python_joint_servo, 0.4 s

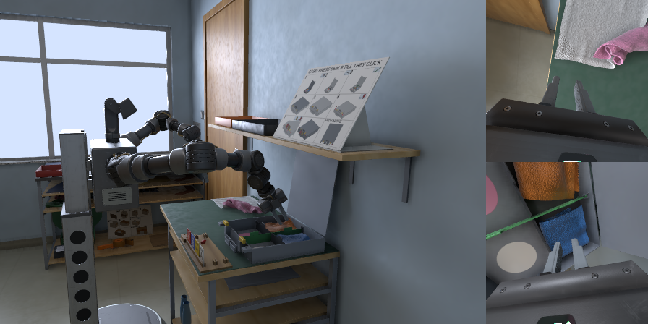R joints 114 55 -123 85 -54 -3 -142, 657 -500 901, 50 -7 -87, 86 -12 50, 20. L joints 121 32 -121 107 -62 8 -20, 567 239 919, 24 -5 -97, -6 -100 4, 30. Torso joints 617. Base. Camera -53 -1699 1381, 40 90 -17, 91 -40 1
right.servo_j([1.998, 0.952, -2.149, 1.481, -0.951, -0.056, -2.470])
right.gripper.move(0.020)
left.servo_j([2.108, 0.561, -2.115, 1.873, -1.081, 0.142, -0.344])
left.gripper.move(0.030)
torso.move(0.617)
base.move(0.000, 0.000, 0.000)

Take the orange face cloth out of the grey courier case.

right.servo_j([1.995, 0.945, -2.144, 1.495, -0.952, -0.064, -2.460])
right.gripper.move(0.033)
